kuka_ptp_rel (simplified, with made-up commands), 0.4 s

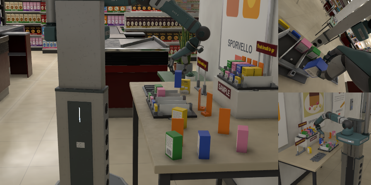R joints 102 75 51 93 163, -56 -515 1008, 18 2 -98, -2 100 2, 32, tips 15 22 124, 21 69 125, 4 70 125. Torso joints 859. Base. Camera -1909 -575 1348, 96 14 -24, 14 -99 1

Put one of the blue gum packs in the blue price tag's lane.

PTP_REL {A1 -0.11, A2 -0.04, A3 0.08, A4 -0.05, A5 0.12}
GRIP(17.2)
SET_base({forward -87.0, left -2.4, turn_left 3.19})
